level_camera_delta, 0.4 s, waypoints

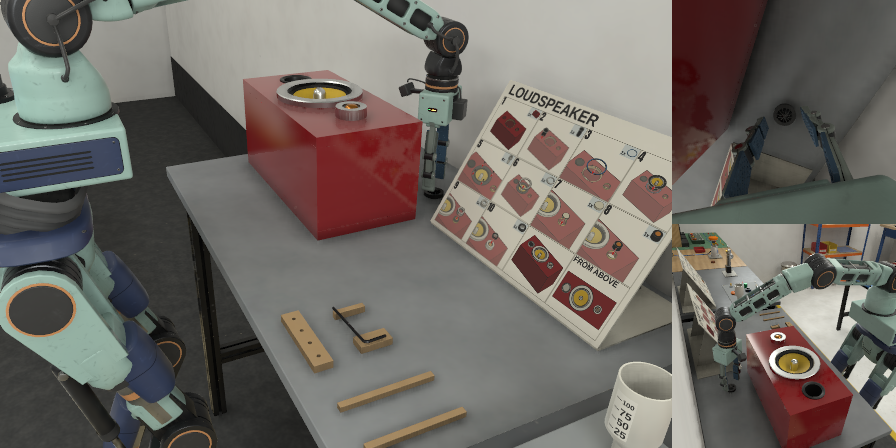R 208 501 1165, 0 100 -1, 44 0 90, 60. Base. Camera 549, 0 47 88, 100 0 0

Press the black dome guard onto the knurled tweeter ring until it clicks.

R502519499500501500500 B500500500
